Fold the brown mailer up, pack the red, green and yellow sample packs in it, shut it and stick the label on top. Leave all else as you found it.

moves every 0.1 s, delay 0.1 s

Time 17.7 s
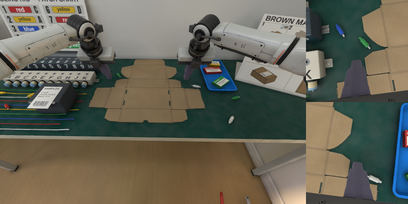C548 R538604382501594534600500499000e588539303 L444604383501594534600499498000e405540295 E497549

hold
hold
L501500500
hold
L501500500
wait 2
R499512500 L501512500
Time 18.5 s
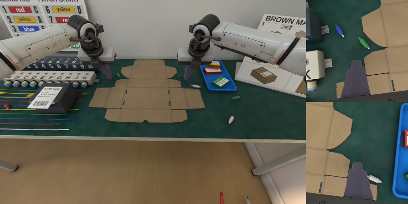C548 R538604382501594534600500499000e588539303 L444604383501594534600500499000e405540295 E497549

R499524500 L502523500
R499524500 L502523501
R498514500 L501515500
R496506499 L503507500
R494503500 L506504500
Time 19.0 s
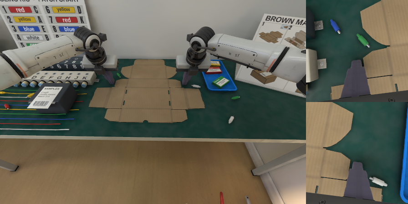C548 R537612382501594534600499499000e587543303 L445612383501594535600500499000e406544296 E497549

R491503500 L509504500
R489502500 L511503499
R492500500500500502500 L509500499
R496496500500500503500 L505497500500501497500
R496491500500499505500 L506492500500501495500
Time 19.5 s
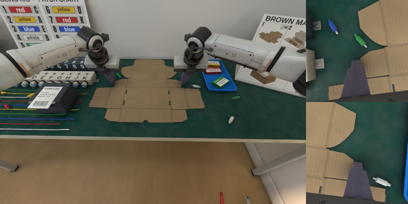C548 R536612382501594534600500498000e585543304 L447612383500594534600501499000e408544296 E497549

R494487500501499506500 L506487500500500494500
R492485500501500506500 L508484500500500494500
R490483500500500506500 L510483500500501494500
R486482500500499506500 L513483500500501494500
R484484500500499506500 L516484499500501494500
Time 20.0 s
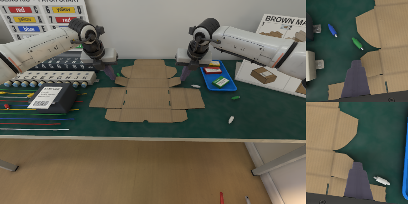C548 R534604382493594534600508498000e588541303 L449604383508594534600492499000e405542295 E497549

R482487500500499507500 L519487499500500494500
R480490500500500507500 L521490499500500493500
R478493500500500506500 L522493499499501493500
R477496500500499506500 L522497499499501494500
R478501500500499507500 L522501499499500494500
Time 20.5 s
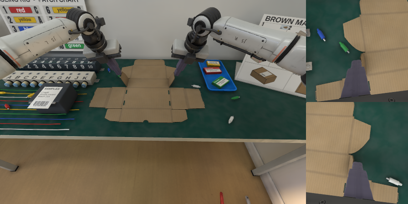C548 R524597382483592535598519499000e587540303 L458597383518592534598481499000e406541296 E497549

R479505500499500507500 L522505499499500493500
R479508500499500506500 L522509499499501494500
R480511500500500505500 L520512499500501495500
R483515500500500504500 L517516499499500496500
R486519500499500503500 L514519500499500496500
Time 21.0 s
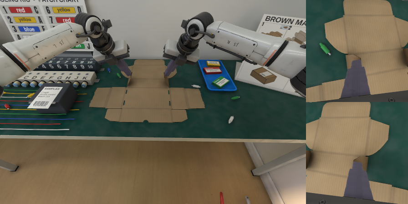C548 R513599382472589535595530499000e584542304 L470599383529589535595470498000e409543297 E497549

R490523500499500502500 L509523500499500497500
R491520500500500503500 L508519500500500498500
R496515500 L505515499
R499511500 L503512500
R500506500
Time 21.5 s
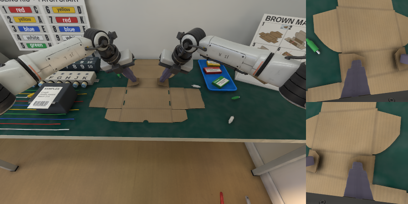C548 R508608382468588535594535499000e582548304 L475608383532588534594466498000e411549297 E497549

R500503500 L499502500
hold
hold
R503491500500500497500 L496491500500500503500
R508481500500500494500 L492481500500500506500
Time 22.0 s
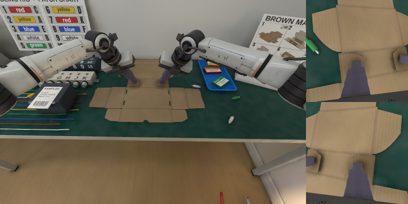C548 R508609382469588535594534499000e582549304 L474609382532588534594466498000e411550297 E497549

R514473500500500492500 L486474500500500508500
R521473499499500491500 L479473500500500509500
R530478499499500490500 L471477501500500509500
R535485499500500490500 L465484501500500510500
R533492497500500492500 L466493498499500509500
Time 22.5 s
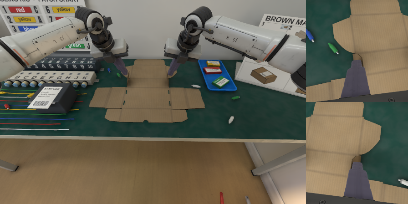C548 R520596382484592534598518498000e583540305 L463596383518592534598482498000e410540297 E497549

R529499491498499494500 L472499492499500506500
R521505475496499495500 L479505476496500504500
R514509459493500496500e521496490 L484509459494500504500
R510512449492500496500 L488512449492501504500
R508513445491500496500 L490513445491501504500
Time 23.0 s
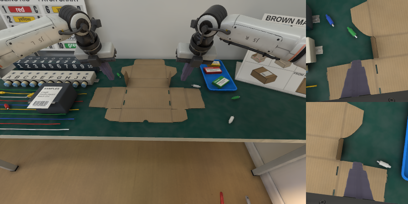C548 R532597369493596528600508499000e592536301 L450598370508596528600492499000e400538293 E497549

R507514443490500497500 L491513444490500503500
R507513443490499497500 L491514443490500503500
R508513443490499497500 L491514443490501504500
R507512446491500497500 L492512446491501504500e485499487
R504508467494500498500 L495508466494500502500
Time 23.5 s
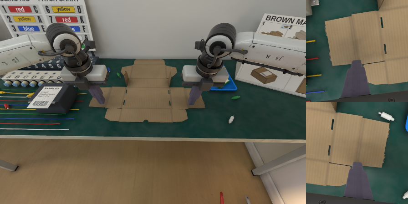C548 R537605338499599512600502499000e603538294 L445605339501599513600499498000e387540284 E497549

R501503488
L500502499
hold
R499501500 L501501500
R499510501 L501510500
